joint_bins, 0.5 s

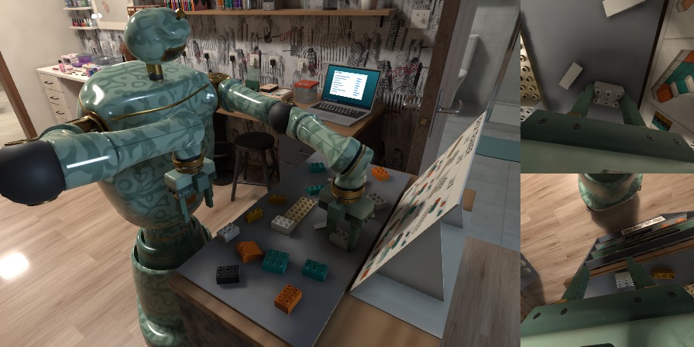R joints 125 37 -101 138 -106 95 -104, 347 -121 76, -1 0 -100, 11 99 0, 66. L joints 100 -6 -77 31 114 -114 -26, 664 31 26, 0 1 -100, 99 -17 0, 47. Torso joints 209. Base. Camera 856 -522 544, -52 68 -51, 81 59 -5

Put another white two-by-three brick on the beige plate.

128 128 128 128 128 128 128 152 136 155 127 192 156 101 188 85 128 128 128 128
